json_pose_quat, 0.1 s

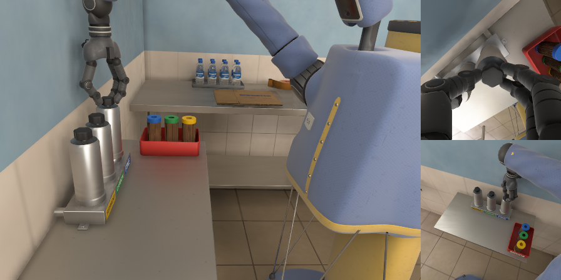R 772 -151 250, 0 -1 -100, -72 -69 1, 29, tips 0 -25 175, 15 26 177, -15 27 178. Base. Camera 583 807 511, -13 -91 -39, -99 12 5
{"arm": {"position": [0.772, -0.151, 0.250], "rotation": [0.003, 0.920, -0.393, 0.000], "gripper": 0.029, "thumb": [0.000, -0.025, 0.175], "index": [0.015, 0.026, 0.177], "middle": [-0.015, 0.027, 0.178]}, "base": [0.000, 0.000, 0.000]}

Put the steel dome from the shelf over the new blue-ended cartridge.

{"arm": {"position": [0.771, -0.151, 0.242], "rotation": [0.002, 0.919, -0.393, -0.001], "gripper": 0.014, "thumb": [0.000, 0.001, 0.164], "index": [0.015, 0.004, 0.170], "middle": [-0.015, 0.004, 0.170]}}
